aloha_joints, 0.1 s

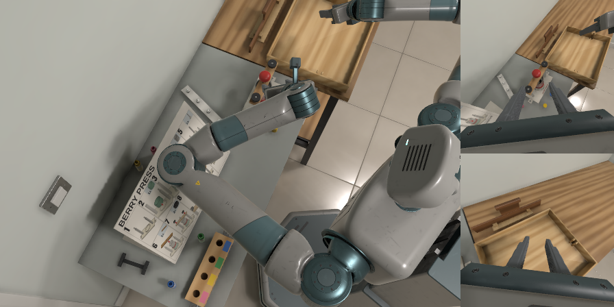R joints 67 85 -78 121 -135 64 70, 583 -559 173, 59 -24 -77, -38 -92 0, 42. L joints 83 5 -75 125 -126 99 75, 500 -150 285, 50 -36 -79, -58 -81 0, 61. Torso joints 749. Base. Camera 176 431 1434, 23 -27 -93, -75 -66 0
[1.444, 0.082, -1.314, 2.175, -2.203, 1.721, 1.316, 0.48, 1.175, 1.481, -1.357, 2.104, -2.348, 1.116, 1.222, 0.33, 0.749, 0.000, 0.000, 0.000]

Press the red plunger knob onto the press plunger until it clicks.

[1.474, 0.089, -1.317, 2.186, -2.168, 1.714, 1.337, 0.48, 1.176, 1.481, -1.356, 2.103, -2.346, 1.116, 1.220, 0.33, 0.749, 0.000, 0.000, 0.000]
